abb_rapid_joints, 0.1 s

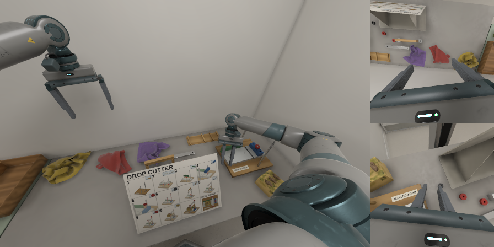R joints 25 69 -38 100 96 -97 62, 382 -447 922, -41 32 -85, 63 78 0, 36. L joints 106 20 -87 74 -77 102 -124, 682 99 1285, 0 0 -100, 0 100 0, 128. Torso joints 836. Base. Camera 131 -42 1571, 68 -35 -65, -46 -89 0
T_ROB_R: MoveAbsJ [24.7,68.6,-38.4,100.2,96.1,-97.5,61.7], vmax, fine, tool0;
T_ROB_R: g_MoveTo 35.8;
T_ROB_L: MoveAbsJ [106.3,19.9,-87.3,74.1,-77.4,101.9,-124.1], vmax, fine, tool0;
T_ROB_L: g_MoveTo 128.0;
Set_torso [836.3];
Set_base [0.0,0.0,0.0];

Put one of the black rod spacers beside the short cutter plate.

T_ROB_R: MoveAbsJ [29.4,60.9,-43.1,99.4,94.5,-104.5,60.0], vmax, fine, tool0;
T_ROB_L: MoveAbsJ [106.3,19.9,-87.3,74.2,-77.4,101.9,-124.1], vmax, fine, tool0;
Set_base [0.0,0.1,0.0];
